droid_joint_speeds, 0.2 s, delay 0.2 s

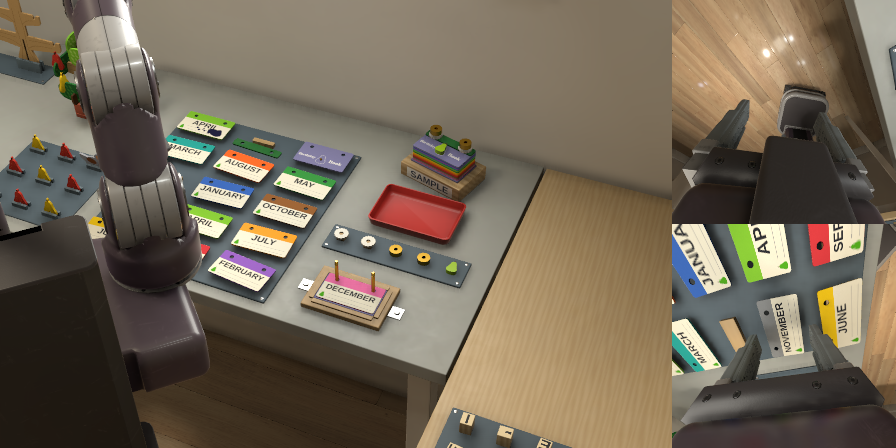R joints 4 29 32 97 0 21 -47, 427 -213 47, 1 0 -100, -68 73 0, 68. L joints 7 29 22 98 0 32 -7, 451 237 100, 0 0 -100, 0 -100 0, 94. Torso joints 726. Base. Camera -987 -96 1235, 69 -24 -69, -35 -94 -3

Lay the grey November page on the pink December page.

[0.01, 0.12, 0.03, -0.07, 0.00, -0.08, -0.01, 0.28, 0.00, 0.00, 0.00, 0.00, 0.00, 0.00, 0.00, 0.00, 0.000, 0.000, 0.000, 0.00]
